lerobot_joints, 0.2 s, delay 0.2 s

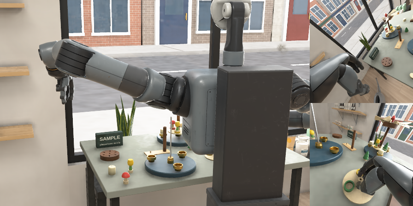R joints 23 62 -46 112 76 -37 8, 515 -129 24, -16 36 -92, 80 59 9, 10, tips 17 33 122, 25 61 123, 6 59 124, -13 40 63. L joints 70 127 -72 109 126 -52 -22, 459 528 312, 1 0 -100, -96 27 -1, 48, tips 17 -15 124, 26 -79 125, 6 -79 125, -13 -40 67. Torso joints 675. Base. Camera -1097 447 670, 96 -17 -24, -17 -98 1
{"right_j1.pos": 23.4, "right_j2.pos": 61.7, "right_j3.pos": -45.7, "right_j4.pos": 112.1, "right_j5.pos": 76.3, "right_j6.pos": -36.7, "right_j7.pos": 8.0, "right_grip.pos": 11, "right_thumb_x.pos": 17.1, "right_thumb_y.pos": 33.4, "right_thumb_z.pos": 122.3, "right_index_x.pos": 24.9, "right_index_y.pos": 61.5, "right_index_z.pos": 122.9, "right_middle_x.pos": 5.6, "right_middle_y.pos": 59.0, "right_middle_z.pos": 123.8, "right_ring_x.pos": -13.2, "right_ring_y.pos": 40.3, "right_ring_z.pos": 62.9, "left_j1.pos": 70.0, "left_j2.pos": 127.4, "left_j3.pos": -72.4, "left_j4.pos": 109.0, "left_j5.pos": 126.2, "left_j6.pos": -51.6, "left_j7.pos": -21.6, "left_grip.pos": 50, "left_thumb_x.pos": 17.0, "left_thumb_y.pos": -14.7, "left_thumb_z.pos": 123.7, "left_index_x.pos": 26.5, "left_index_y.pos": -78.9, "left_index_z.pos": 125.0, "left_middle_x.pos": 5.6, "left_middle_y.pos": -79.2, "left_middle_z.pos": 125.1, "left_ring_x.pos": -13.1, "left_ring_y.pos": -40.3, "left_ring_z.pos": 66.7, "t1.pos": 675.1, "forward.pos": 0.0, "left.pos": 0.0, "turn_left.pos": 0.0}

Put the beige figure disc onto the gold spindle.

{"right_j1.pos": 22.8, "right_j2.pos": 65.2, "right_j3.pos": -42.6, "right_j4.pos": 120.0, "right_j5.pos": 69.4, "right_j6.pos": -38.9, "right_j7.pos": 21.2, "right_grip.pos": 0, "right_thumb_x.pos": 17.7, "right_thumb_y.pos": 43.5, "right_thumb_z.pos": 119.8, "right_index_x.pos": 24.9, "right_index_y.pos": 59.8, "right_index_z.pos": 123.0, "right_middle_x.pos": 5.6, "right_middle_y.pos": 50.5, "right_middle_z.pos": 121.2, "right_ring_x.pos": -13.2, "right_ring_y.pos": 40.3, "right_ring_z.pos": 58.9, "left_j1.pos": 70.1, "left_j2.pos": 127.6, "left_j3.pos": -72.4, "left_j4.pos": 109.1, "left_j5.pos": 126.4, "left_j6.pos": -51.6, "left_j7.pos": -21.8, "left_grip.pos": 50, "left_thumb_x.pos": 16.6, "left_thumb_y.pos": -14.7, "left_thumb_z.pos": 123.7, "left_index_x.pos": 26.8, "left_index_y.pos": -79.2, "left_index_z.pos": 124.9, "left_middle_x.pos": 5.6, "left_middle_y.pos": -79.7, "left_middle_z.pos": 125.0, "left_ring_x.pos": -13.2, "left_ring_y.pos": -40.5, "left_ring_z.pos": 66.5, "t1.pos": 675.1, "forward.pos": 0.1, "left.pos": 0.0, "turn_left.pos": 0.0}
